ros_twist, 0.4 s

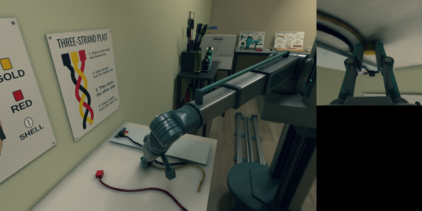R 545 610 804, 42 -28 -86, 55 84 -1, 21. Base. Camera 314 1060 1271, 34 -83 -43, -93 -37 -2

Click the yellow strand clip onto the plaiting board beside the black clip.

twist: {linear: {x: -0.025, y: -0.002, z: 0.108}, angular: {x: 0.06, y: 0.04, z: -0.03}}
gripper: {position: 0.000}
cmd_vel: {linear: {x: 0.000, y: 0.000}, angular: {z: 0.000}}
